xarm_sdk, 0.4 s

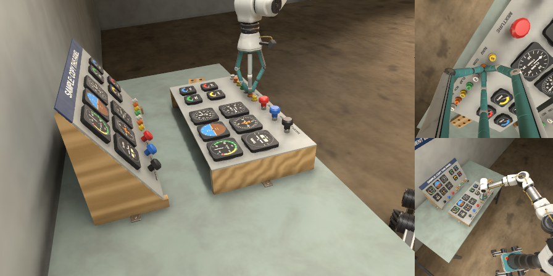R 341 -749 911, 1 0 -100, 83 -56 1, 3, tips 0 -7 199, 7 4 199, -7 4 199. Base. Camera 1306 -251 1392, -69 -50 -53, -55 83 -8
arm.set_servo_cartesian([340.8, -748.5, 911.3, 179.7, -0.1, 56.2])
arm.set_gripper_position(15)
arm.move_thumb(0.0, -7.3, 198.8)
arm.move_index(7.2, 4.1, 199.1)
arm.move_middle(-7.1, 4.0, 199.1)
base.move(0.0, 0.0, 0.0)

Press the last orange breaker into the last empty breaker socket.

arm.set_servo_cartesian([329.2, -725.7, 949.3, 179.8, 0.0, 56.1])
arm.set_gripper_position(0)
arm.move_thumb(0.0, -3.7, 196.3)
arm.move_index(0.0, -0.1, 195.2)
arm.move_middle(-0.3, -0.4, 195.3)
base.move(0.2, 0.2, 0.0)
